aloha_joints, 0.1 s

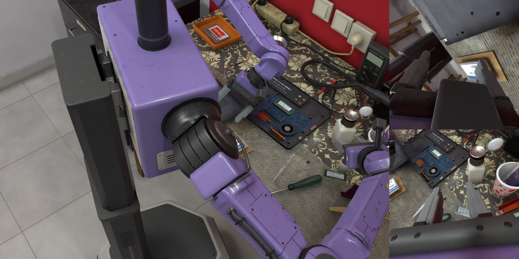R joints 39 64 126 103 100 57 -79, 511 -171 178, 20 79 -57, 97 -24 0, 41. L joints 81 37 67 105 85 98 -92, 288 120 93, -67 -1 -74, 62 -55 -56, 82. Torso joints 785. Base. Camera -107 -685 1096, 21 59 -78, 94 -34 -1
[1.407, 0.651, 1.169, 1.830, 1.483, 1.709, -1.614, 0.87, 0.689, 1.116, 2.196, 1.798, 1.754, 0.988, -1.379, 0.44, 0.785, 0.000, 0.000, 0.000]

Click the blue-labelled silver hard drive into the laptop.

[1.285, 0.599, 1.269, 1.802, 1.581, 1.611, -2.183, 0.87, 0.689, 1.116, 2.196, 1.798, 1.754, 0.988, -1.378, 0.44, 0.785, 0.000, 0.000, 0.000]
